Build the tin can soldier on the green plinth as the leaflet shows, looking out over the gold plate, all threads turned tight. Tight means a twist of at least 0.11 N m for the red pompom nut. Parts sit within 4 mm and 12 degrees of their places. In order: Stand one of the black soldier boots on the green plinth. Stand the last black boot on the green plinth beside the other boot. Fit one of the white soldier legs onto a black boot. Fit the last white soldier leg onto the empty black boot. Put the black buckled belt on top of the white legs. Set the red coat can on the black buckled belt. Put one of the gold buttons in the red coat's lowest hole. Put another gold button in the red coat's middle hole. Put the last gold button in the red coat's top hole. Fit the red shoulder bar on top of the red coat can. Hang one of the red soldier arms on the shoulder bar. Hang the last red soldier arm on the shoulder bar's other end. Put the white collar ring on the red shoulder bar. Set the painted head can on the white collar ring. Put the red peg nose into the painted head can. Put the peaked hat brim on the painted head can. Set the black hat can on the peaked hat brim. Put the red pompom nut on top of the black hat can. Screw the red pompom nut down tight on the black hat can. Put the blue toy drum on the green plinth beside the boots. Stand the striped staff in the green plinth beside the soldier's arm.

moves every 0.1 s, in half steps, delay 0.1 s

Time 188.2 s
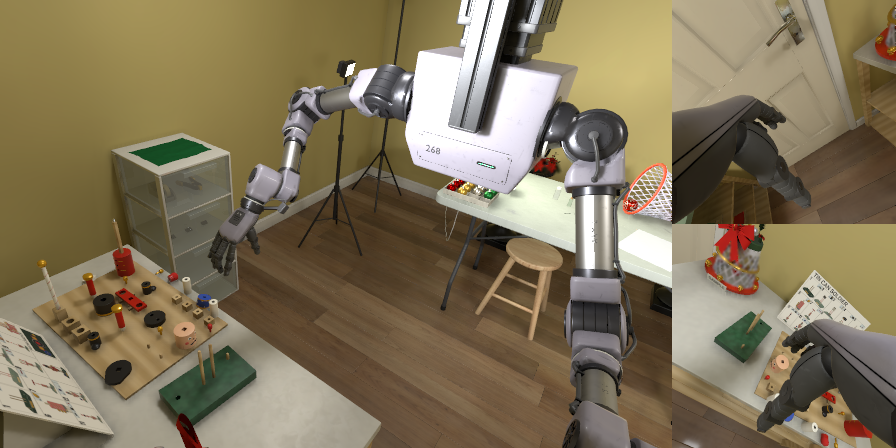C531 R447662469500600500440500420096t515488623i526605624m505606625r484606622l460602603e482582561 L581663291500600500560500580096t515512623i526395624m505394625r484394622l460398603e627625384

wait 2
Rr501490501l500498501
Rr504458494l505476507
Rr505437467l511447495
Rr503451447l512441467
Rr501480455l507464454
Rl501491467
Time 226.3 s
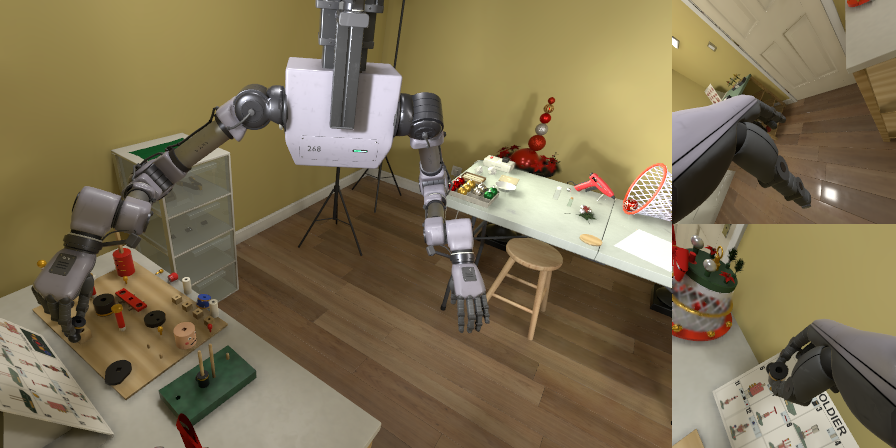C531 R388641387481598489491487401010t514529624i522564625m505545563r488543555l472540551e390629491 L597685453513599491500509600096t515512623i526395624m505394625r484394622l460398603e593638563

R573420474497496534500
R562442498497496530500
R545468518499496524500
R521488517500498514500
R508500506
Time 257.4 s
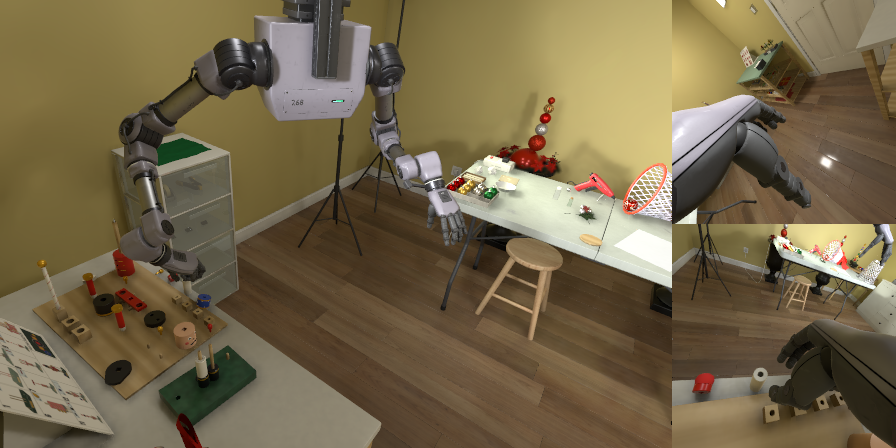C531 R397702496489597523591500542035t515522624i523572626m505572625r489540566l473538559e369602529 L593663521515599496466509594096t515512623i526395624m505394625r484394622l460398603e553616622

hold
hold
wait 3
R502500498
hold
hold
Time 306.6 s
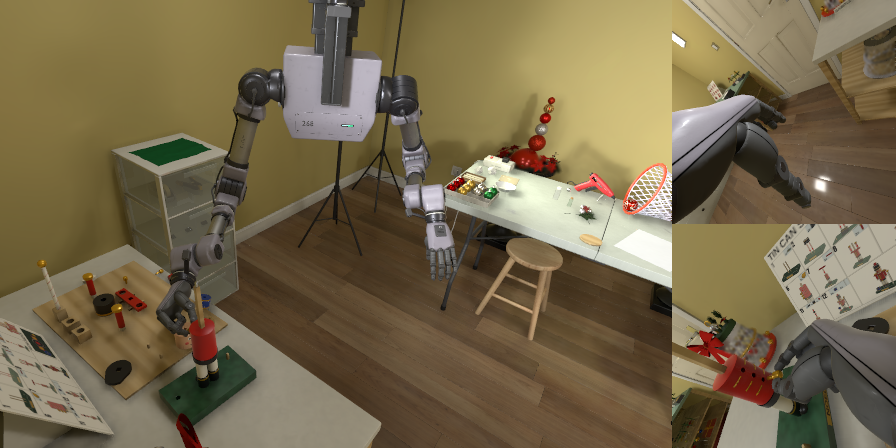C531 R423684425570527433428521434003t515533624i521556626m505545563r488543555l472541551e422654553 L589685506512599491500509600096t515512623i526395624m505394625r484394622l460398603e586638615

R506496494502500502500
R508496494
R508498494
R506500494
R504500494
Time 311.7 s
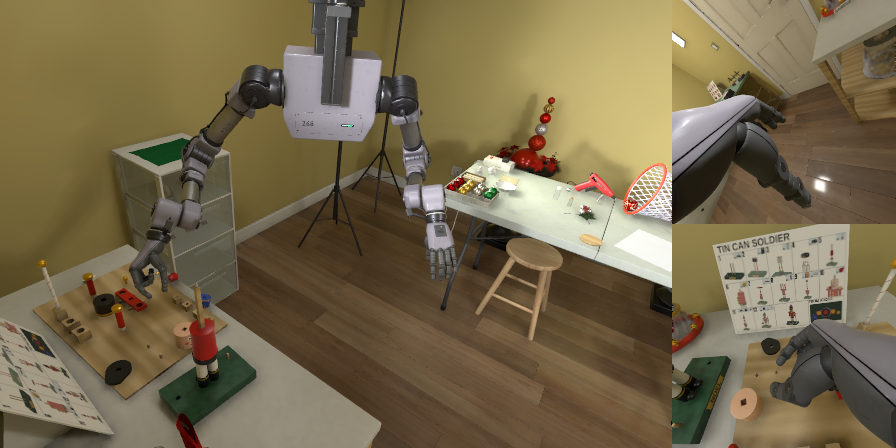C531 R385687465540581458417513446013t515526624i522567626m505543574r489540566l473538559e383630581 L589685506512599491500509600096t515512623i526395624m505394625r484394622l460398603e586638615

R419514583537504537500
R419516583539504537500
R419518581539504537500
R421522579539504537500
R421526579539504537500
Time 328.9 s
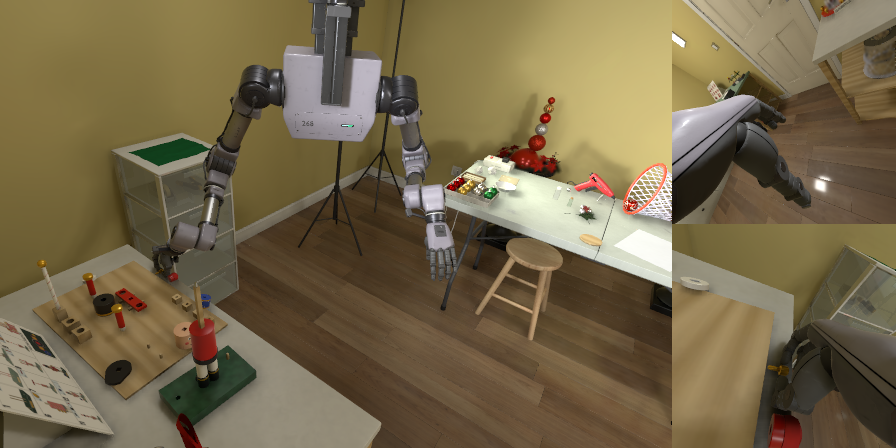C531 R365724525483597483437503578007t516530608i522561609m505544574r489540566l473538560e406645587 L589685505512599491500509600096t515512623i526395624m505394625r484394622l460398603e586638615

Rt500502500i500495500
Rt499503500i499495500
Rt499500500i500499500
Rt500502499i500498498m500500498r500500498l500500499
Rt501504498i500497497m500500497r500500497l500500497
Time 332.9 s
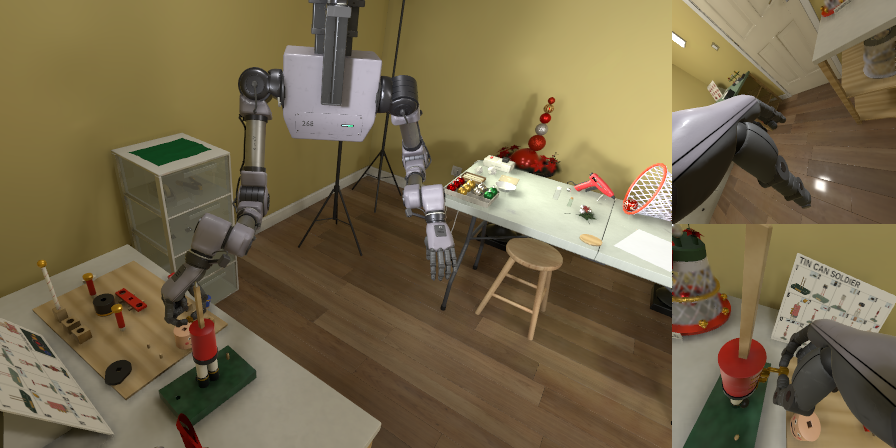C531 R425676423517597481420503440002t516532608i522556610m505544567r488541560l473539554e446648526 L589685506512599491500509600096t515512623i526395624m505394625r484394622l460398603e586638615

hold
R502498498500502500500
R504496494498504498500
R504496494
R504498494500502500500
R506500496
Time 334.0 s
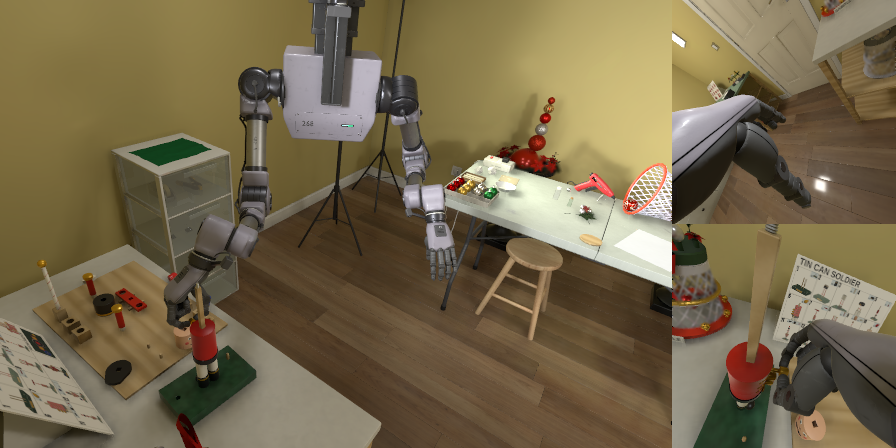C531 R427676421518596480418503442002t516532608i522556610m505544567r488541560l473539554e448648525 L589685506512599491500509600096t515512623i526395624m505394625r484394622l460398603e586638615

hold
hold
hold
R502500498
R504500498
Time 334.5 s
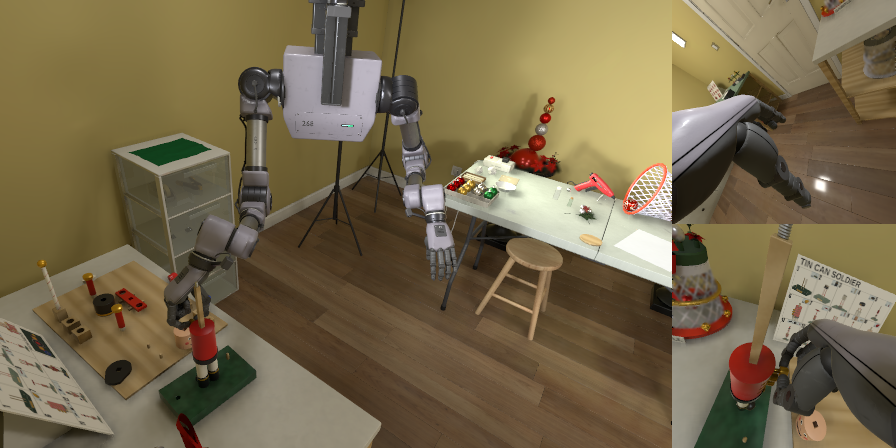C531 R427676421518596480418503442002t516532608i522556610m505544567r488541560l473539554e448647524 L589685506512599491500509600096t515512623i526395624m505394625r484394622l460398603e586638615

R504500496
R504500496
R504500496
R504500498
hold
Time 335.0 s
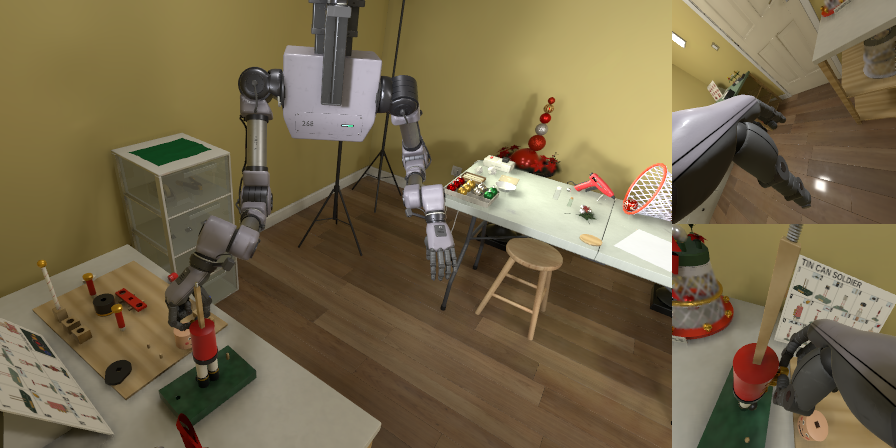C531 R428676420518596480418503442002t516532608i522556610m505544567r488541560l473539554e449647524 L589685506512599491500509600096t515512623i526395624m505394625r484394622l460398603e586638615

R502500498
hold
hold
hold
Rt501502499i500498499m500500501
Rt500499500i500499500m500501500
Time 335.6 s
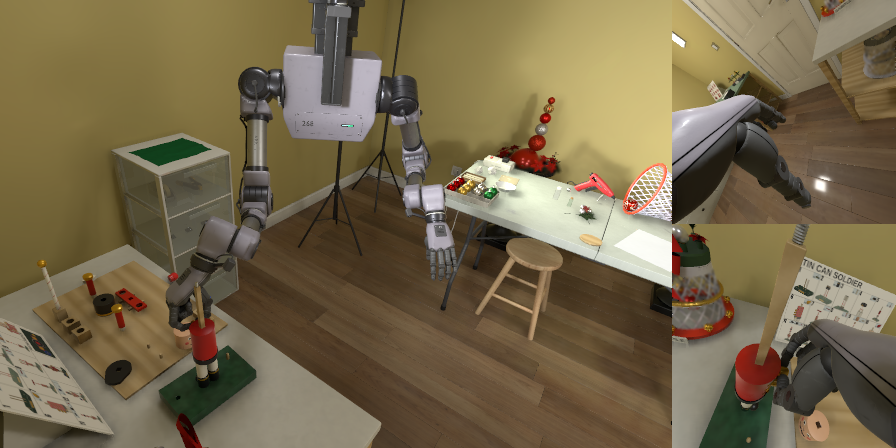C531 R428676420518596480418503442002t516532608i522556610m505544567r488541560l473539554e449647523 L589685506512599491500509600096t515512623i526395624m505394625r484394622l460398603e586638615

Ri500501500m500500499
Rm500500499
Rt500499500i500502500
hold
Rt500495500i500505500m500500501
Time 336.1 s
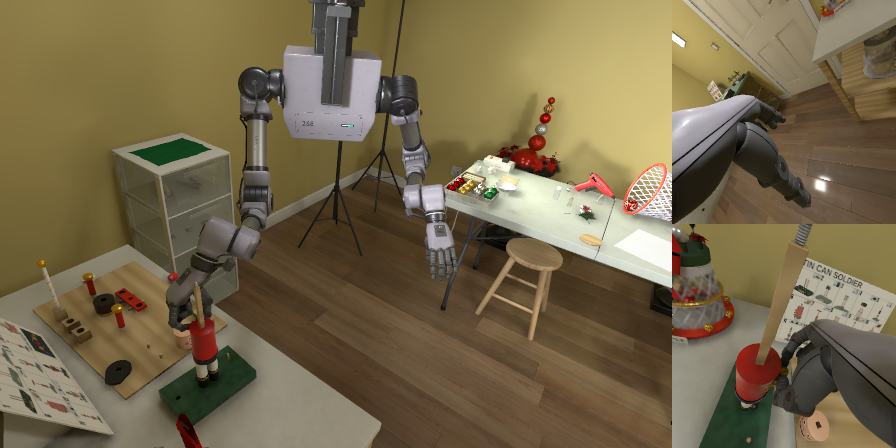C531 R429676420518596480418503442005t515531608i522558610m505544566r488541560l473539554e449647523 L589685506512599491500509600096t515512623i526395624m505394625r484394622l460398603e586638615

Rt500494500i501508499m500499504r500499503l500499503
Rt500496500m500500506r500499504l500499504
Rt501500500m500500505r500500504l500499504
R496490504t500501500m500500503r500500503l500500503
R492476512t500501500m500500502l500500502
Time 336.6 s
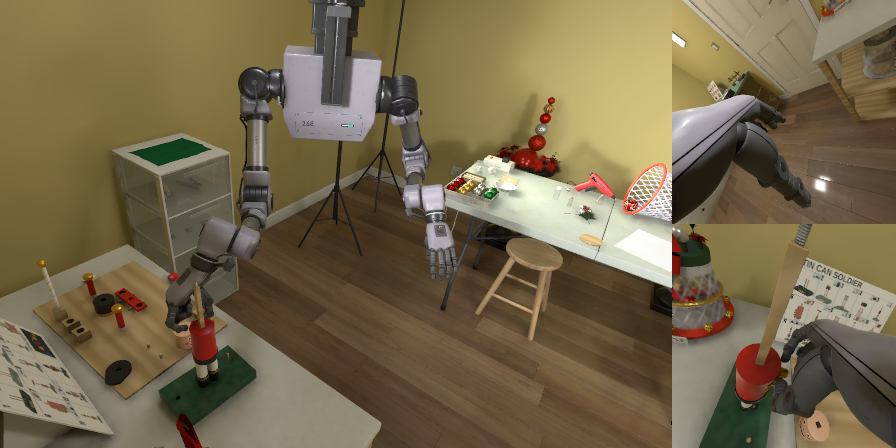C531 R428676420518596480418503442014t516526608i523566609m505544572r489540564l473538557e449647523 L589685506512599491500509600096t515512623i526395624m505394625r484394622l460398603e586638615

R490474514
Rr500500501
hold
hold
R500498500t500500501i500501502
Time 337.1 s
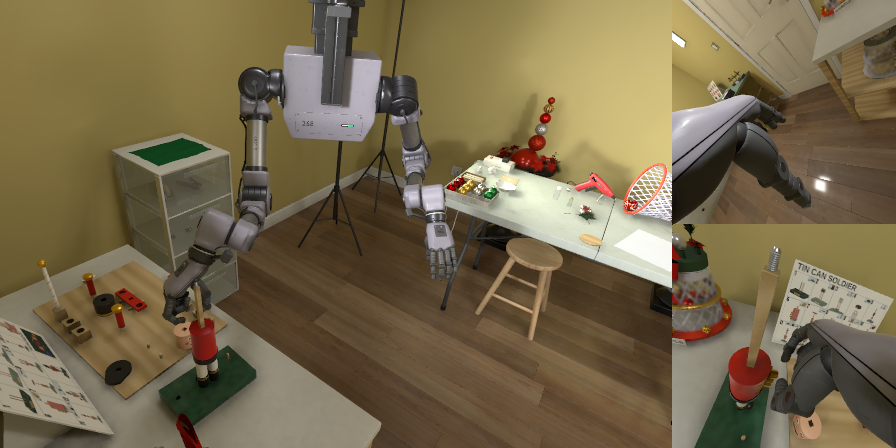C531 R427672422518596480418503442013t516527608i523566609m505544574r489540566l473538559e448647524 L589685506512599491500509600096t515512623i526395624m505394625r484394622l460398603e586638615

Rt499494508i500509511
Rt499480515i502523516
Rt500470514i503530512
Rt500470505i502526503
hold
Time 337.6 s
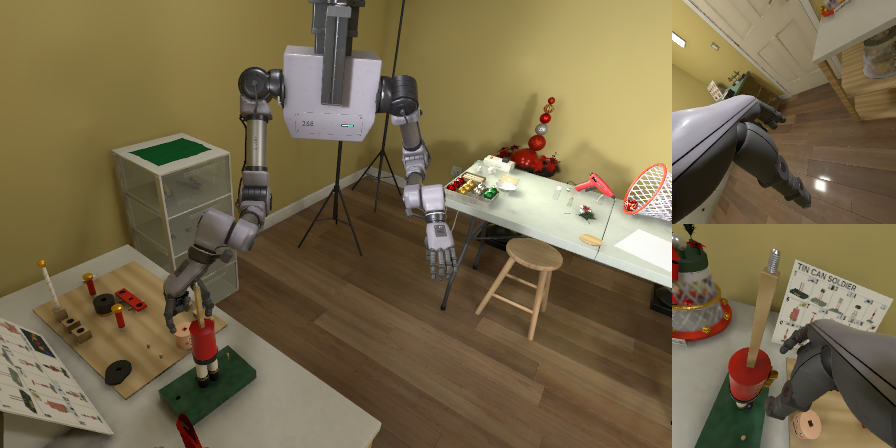C531 R427672422518596480418503442060t515497625i525599626m505544574r489540566l473538559e448647524 L589685506512599491500509600096t515512623i526395624m505394625r484394622l460398603e586638615

Rt500491498i500506499
hold
hold
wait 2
Rt501508502i500497501
R498500500t500510502i499495501
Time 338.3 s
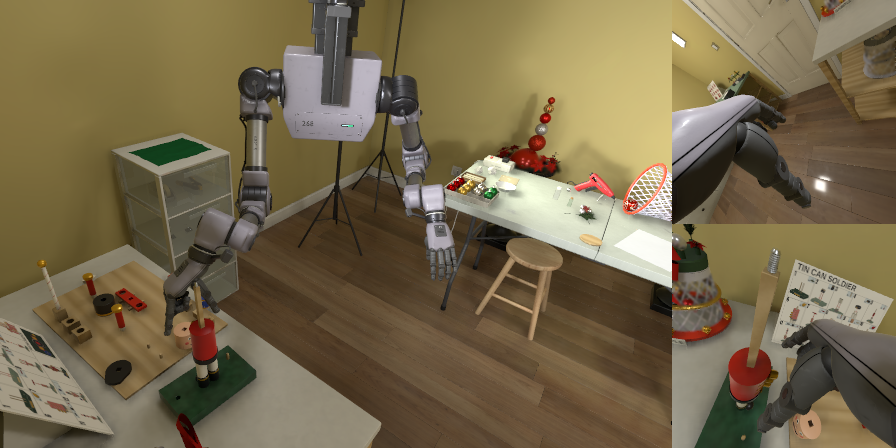C531 R427672422518596480418503442071t515488623i526603625m505544574r489540566l473538559e448647524 L589685506512599491500509600096t515512623i526395624m505394625r484394622l460398603e586638615

R498500500498500498500
R498500502t500505500i500497500
R498502504498502498500t500503499i500497499
R496502502498502496500t500503500
R496502502498502496500t500505500i500497500
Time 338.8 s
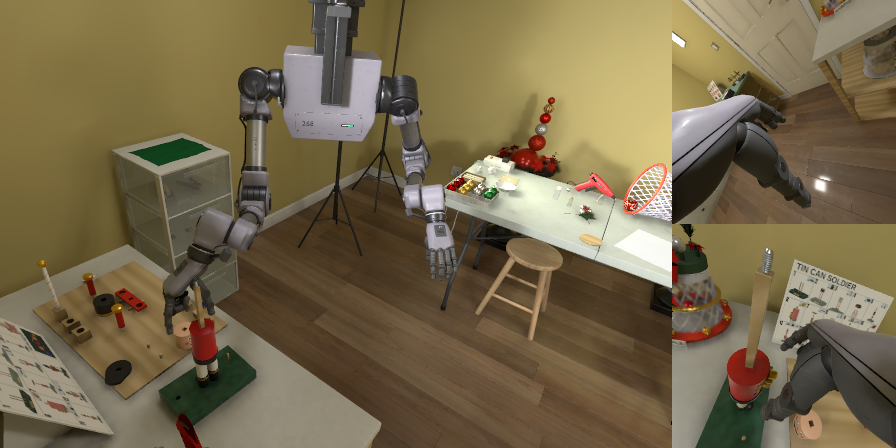C531 R427672422519596479418503443056t515499624i525596626m505544574r489540566l473538559e447648525 L589685506512599491500509600096t515512623i526395624m505394625r484394622l460398603e586638615

R496500504498502498500t500506500i500495500
R498502506498502496500i500495500
R496502504496504496500t500505500i500496500
R494502504496504496500t500505500i500495500
R494502506496502494500i500495500
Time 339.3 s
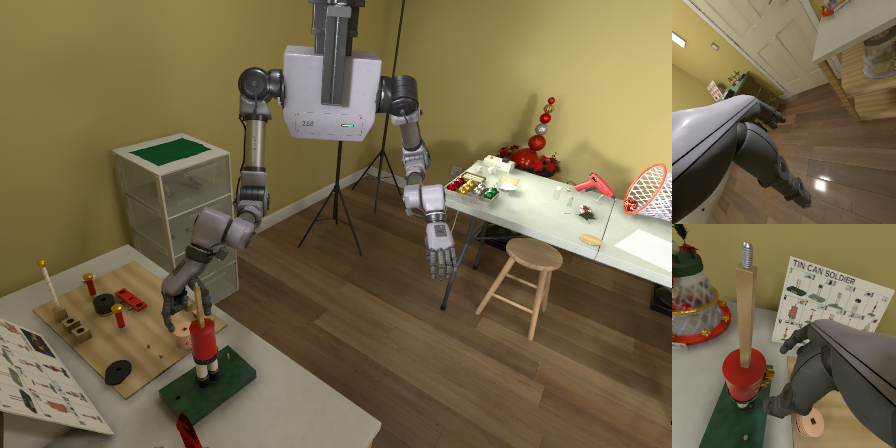C531 R426672423522595476417505445046t515506624i524590626m505544574r489540566l473538559e445649527 L589685506512599491500509600096t515512623i526395624m505394625r484394622l460398603e586638615

R494502506496502494500t500504500i500495500
R494502506496504494500t500503500i500495500
R494502506496504494500t500503500i500495500
R494502506494504494500i500495500
R494502506494504494500t500502500i500495500
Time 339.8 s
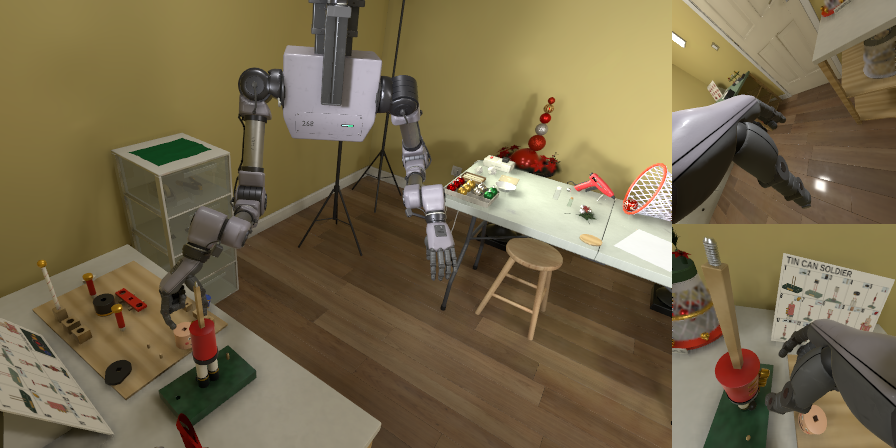C531 R424673425527592471415508447035t515512624i524581626m505544574r489540566l473538559e442650530 L589685506512599491500509600096t515512623i526395624m505394625r484394622l460398603e586638615

R494504506496504494500t500502500i500495500
R494504504496504494500t500503500i500495500
R496502504496504494500t500504500i500495500
R498502504496502496500t500504500i500495500
R498502502496502496500t500504500i500495500
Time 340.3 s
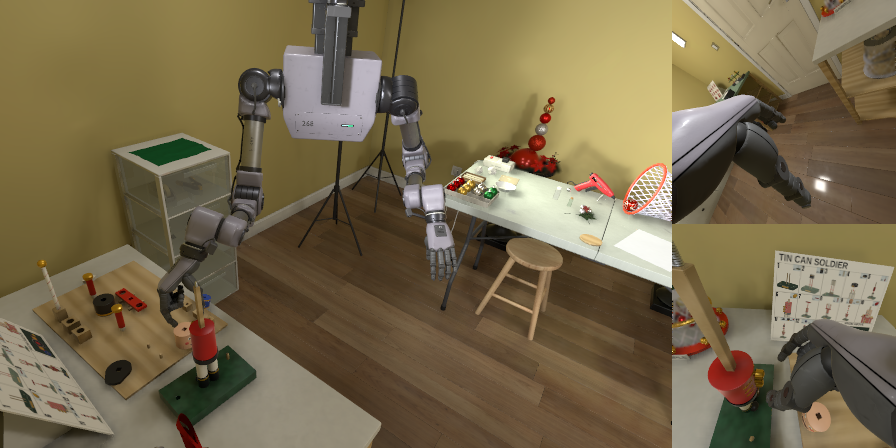C531 R423673426530589467414510450028t515516624i523574626m505544574r489540566l473538559e440651532 L589685506512599491500509600096t515512623i526395624m505394625r484394622l460398603e586638615

R496502502496502496500t500504500i500495500
R496502502498502496500t500504500i500495500
R498502502498502496500t500504500i500495500
R500500500498502496500t500504500i500495500
R502500498498502498500t499504500i499495500
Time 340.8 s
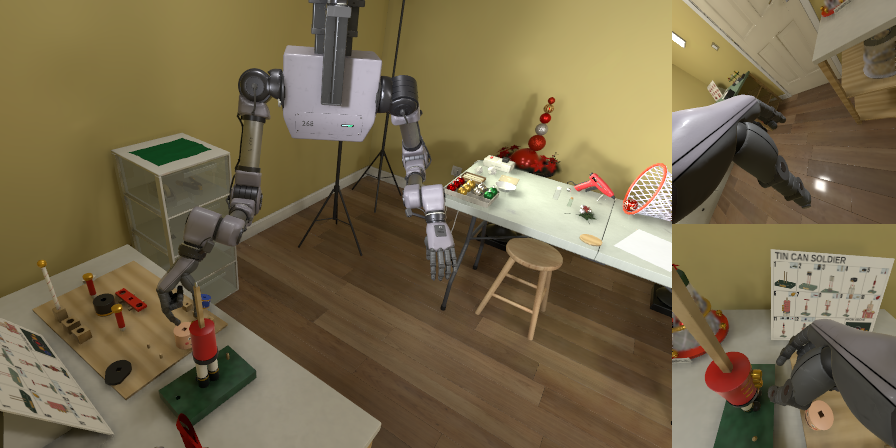C531 R422674426533587464414512451017t516522624i522565626m505544574r489540566l473538559e438652534 L589685506512599491500509600096t515512623i526395624m505394625r484394622l460398603e586638615

R504500496t499505500i499495500
R506500496t500505500i500494500
R504500496t500505500i499494500
R504500498t500505500i499494500
R504500498t500505500i499494500
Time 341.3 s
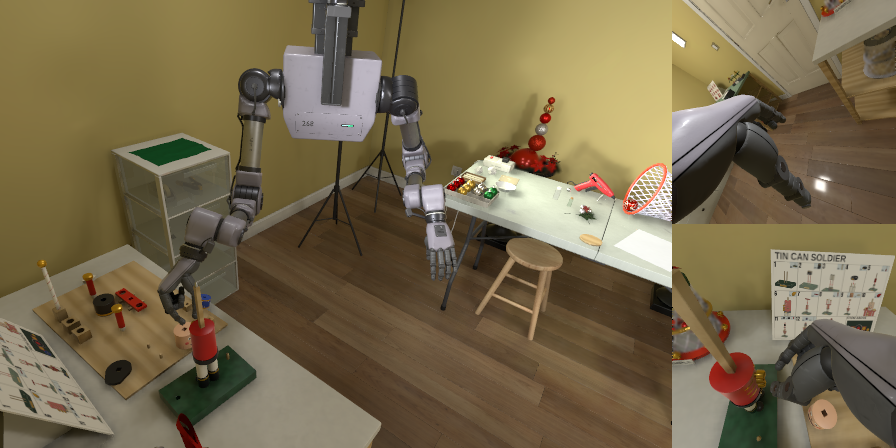C531 R423674425533587463413513452007t515529624i521557626m505544574r489540566l473538559e439652534 L589685506512599491500509600096t515512623i526395624m505394625r484394622l460398603e586638615

R502500498t500505500i499494499
R502500496t500505500
Rt500505500
Rt500505500
Rt500505500
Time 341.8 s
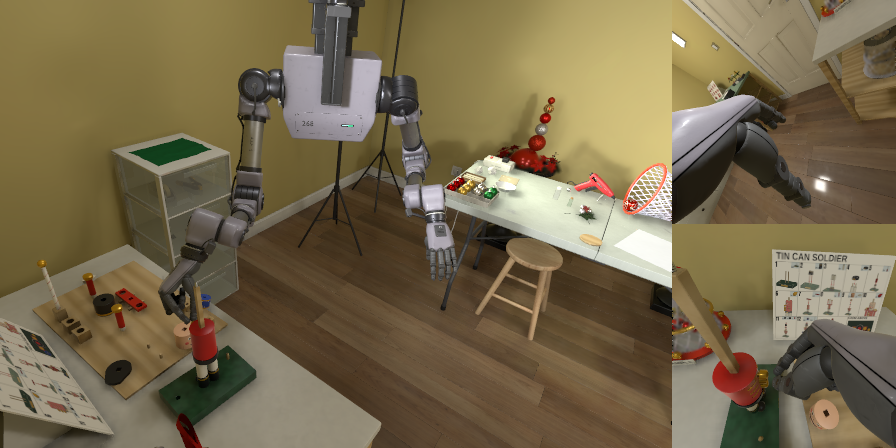C531 R424674425533587463413513452000t515537625i521550625m505544574r489540566l473538559e440651533 L589685506512599491500509600096t515512623i526395624m505394625r484394622l460398603e586638615

Rt500506500
Rt501504499i500497499r500500499
Rt501506498i500493498m500500497r500500497l500500498
Rt501504498i500494498
R502500498m500500497r500500497l500500497
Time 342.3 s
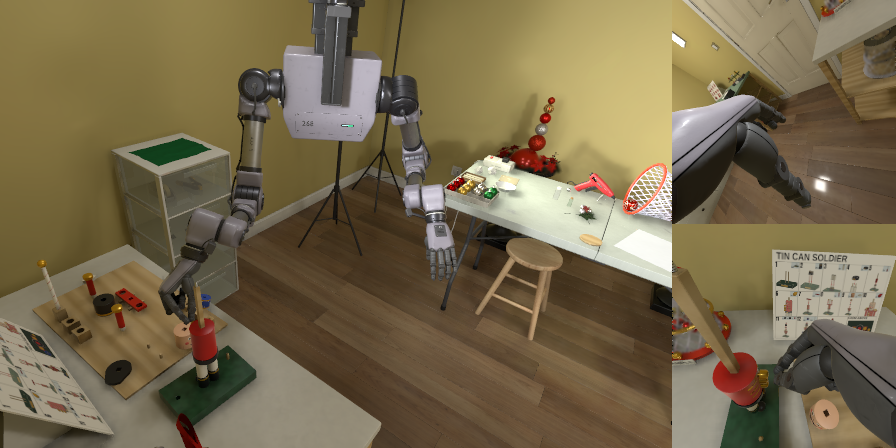C531 R424674425533587463413513452000t515540625i521550626m505544572r489540564l473538558e440651533 L589685506512599491500509600096t515512623i526395624m505394625r484394622l460398603e586638615

R506500496t501504499i500498499m500500498r500501498
R508498494t501505499i500501500m500499500r500501500l500500499
R510496492t501505499m500500502r500500502l500500501
R508498492t500504499i500502501l500500502
R506500494i500503501m500500502r500499502l500500502
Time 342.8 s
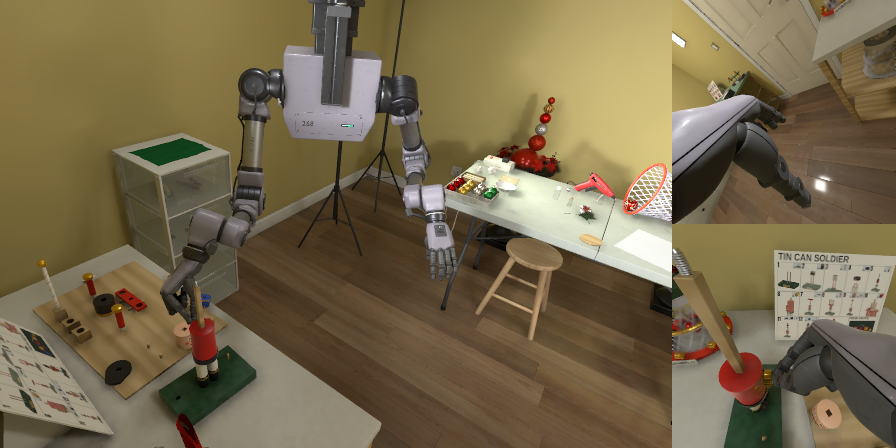C531 R426673423533587463413513452000t514538625i520548625m505543571r489541564l473538557e442651532 L589685506512599491500509600096t515512623i526395624m505394625r484394622l460398603e586638615

R500500498t501508498i500495498m500500501
R496500502m500500499r500500499l500500499
R492502508t501503499i500500499m500500497r500501498l500500498
R490502512t501502499i500503501m500500499r500500499l500500499
R492502508i500504501m500500502r500500501l500500501
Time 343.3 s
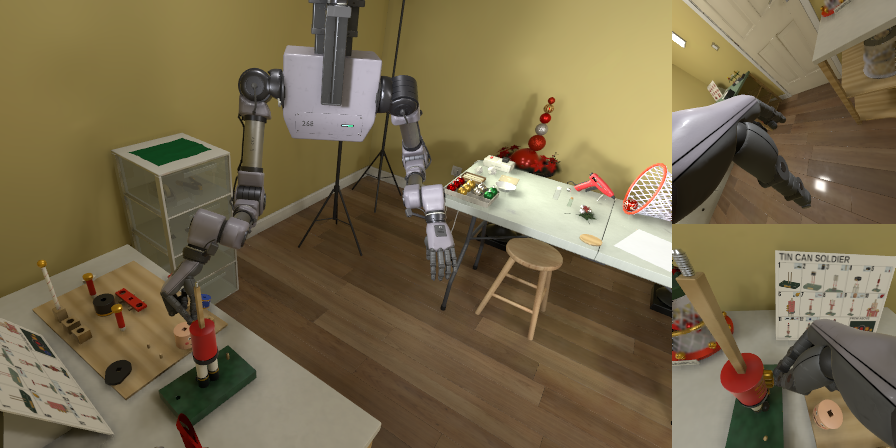C531 R425673424533587463413513452000t513539625i520548625m505543571r489541563l473538557e441651533 L589685506512599491500509600096t515512623i526395624m505394625r484394622l460398603e586638615

Rt501503499i500502500r500500502l500500502
R500500500t501505499i500499500
Ri500501500
Ri500499500
Rt502506498i500496498m500500498r500500498l500500499
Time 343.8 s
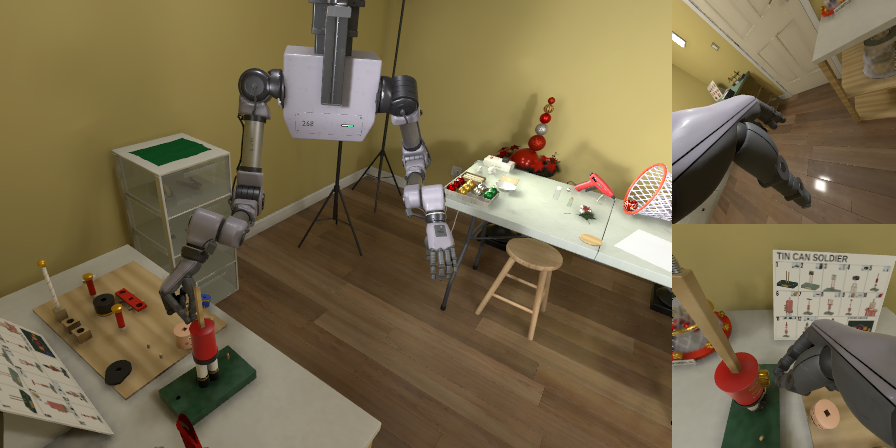C531 R424674424533587463413513452000t513540624i521550626m505543573r489541565l473538559e440651533 L589685506512599491500509600096t515512623i526395624m505394625r484394622l460398603e586638615

R496500504m500500497r500500497l500500498
R481500515m500500497r500500497l500500498
R475500521t501504499i500496499m500500498r500500498l500500498
R481500515m500500498l500501498
hold
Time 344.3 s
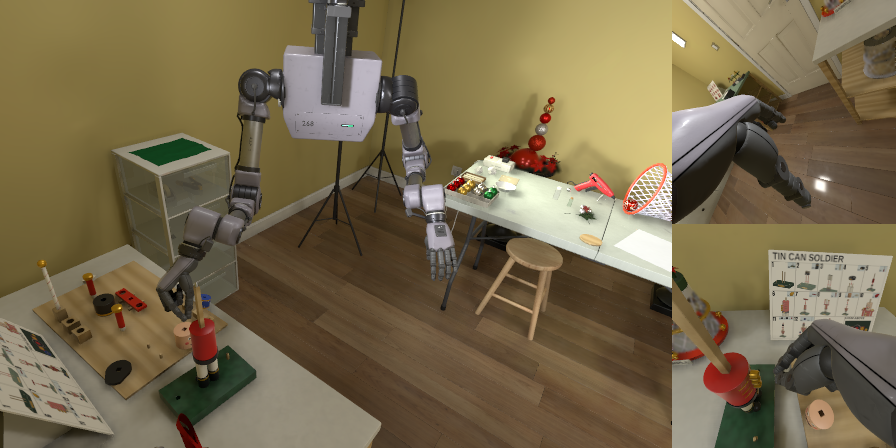C531 R421674428533587463413513452000t514542624i521551626m505543569r489541562l473538556e436652536 L589685506512599491500509600096t515512623i526395624m505394625r484394622l460398603e586638615

Rr500500499
hold
Rt501503499i500498499
Rt501494501i501510502m500500507
Rt499475503i503529504m500506531r500500501
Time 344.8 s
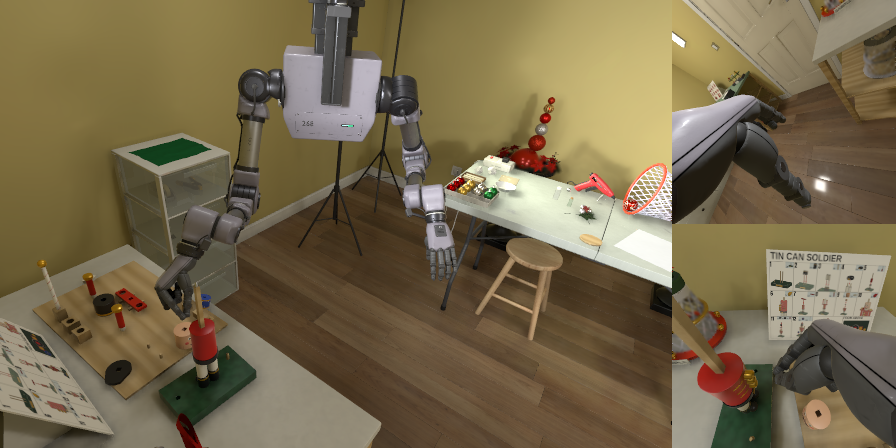C531 R421674428533587463413513452000t514540624i521552626m505543570r489541561l473539555e436652536 L589685506512599491500509600096t515512623i526395624m505394625r484394622l460398603e586638615

Rt501461502i505548500m500530550r500500503l500499502
Rt502460499i504543496m500554545r500500505l500499504
Rt502471496m500549523l500499504
Rt500482496m500528505
Rm500515500
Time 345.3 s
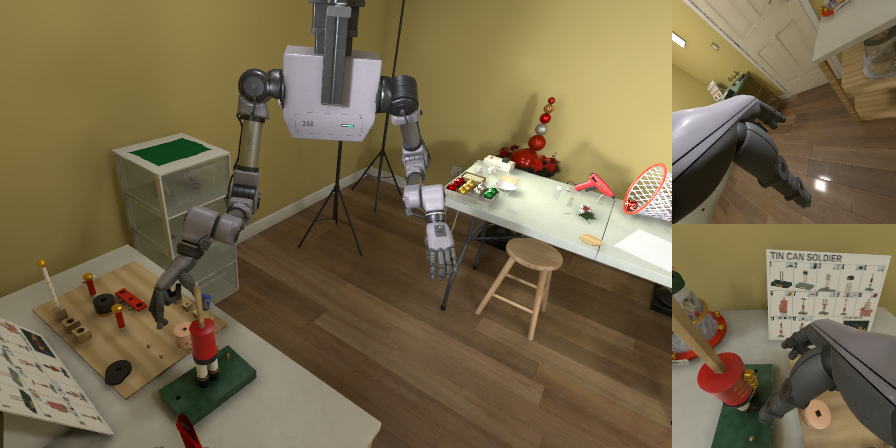C531 R421674428533587463413513452091t515493625i526604625m505595626r489541565l473538559e436652536 L589685506512599491500509600096t515512623i526395624m505394625r484394622l460398603e586638615

Rt500497499m500509500
hold
R498500504500504500500t500503501i500497501m500496500
R487498516504512502500t500506502i499494501m500491500
R477498531510524504500t500509501i499491500m500489499
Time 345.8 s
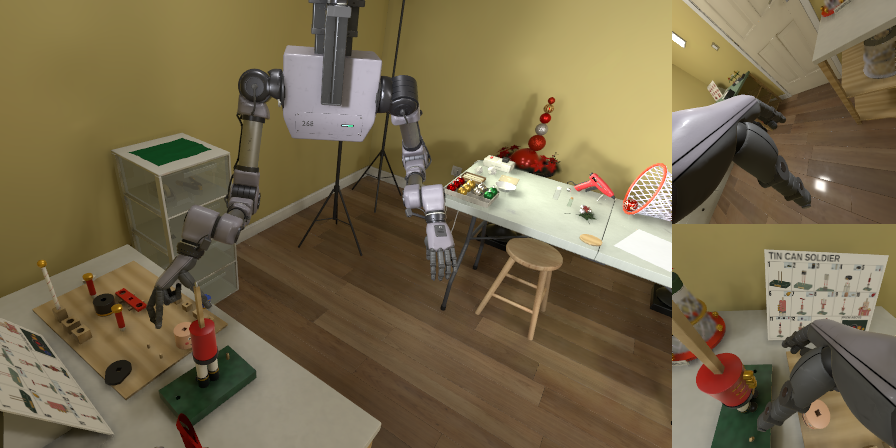C531 R420674428532587462412513454096t515489623i526603625m505603626r489541566l473538559e436652536 L589685506512599491500509600096t515512623i526395624m505394625r484394622l460398603e586638615

R462494549516538509500t500510501i499491500m500489500
R450492564522548511500t500510500m500489500
R442490572524554511500t500510499i499494499m500489500
R442490572524554513500t500509499i499492499m500489500
R446492568524552513500t500509500i499491500m500490500
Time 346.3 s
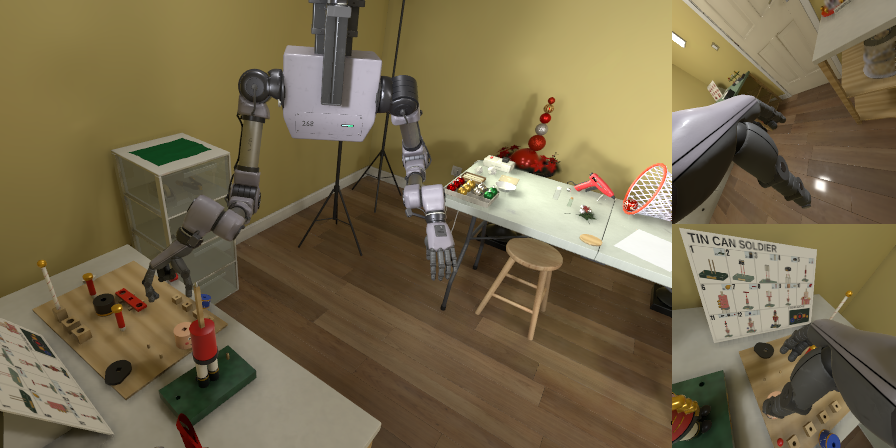C531 R407672444511594469401509494066t515506624i524589626m505584625r489541566l473538559e437653537 L589685506512599491500509600096t515512623i526395624m505394625r484394622l460398603e586638615

R450492560522548511500t500510500i499490500m500495500
R460494545516538509500t500505500i500495500m500496500
R473498531512526506500t500503500i500495500
R487500516t500503500i500496500
Ri500498500m500498500
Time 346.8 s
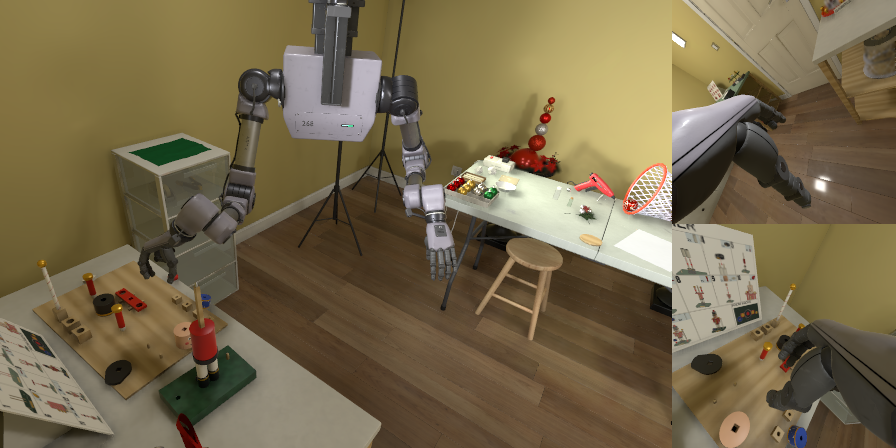C531 R396670457495598482404500529046t515515624i523578625m505576625r489541566l473538559e433651535 L589685506512599491500509600096t515512623i526395624m505394625r484394622l460398603e586638615

Rt500499500i500499500m500499500
Rt500499500
Rt500501500i500499500m500501500 B499498503
B495491513
B488480529
B482468546
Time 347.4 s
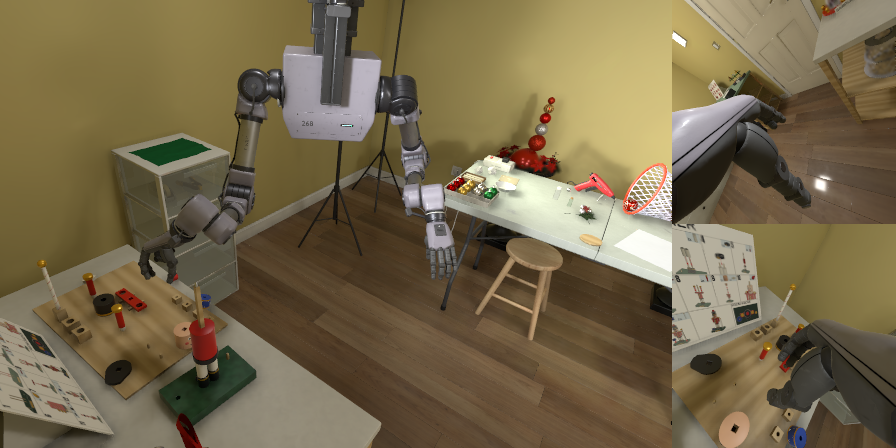C531 R397671456495598482404500527043t515517624i523575625m505575625r489541566l473538559e432651535 L589685507512599491498509600096t515512623i526395624m505394625r484394622l460398603e584638617

B478460557
B475455565
B475455565
B477458560
B481464551
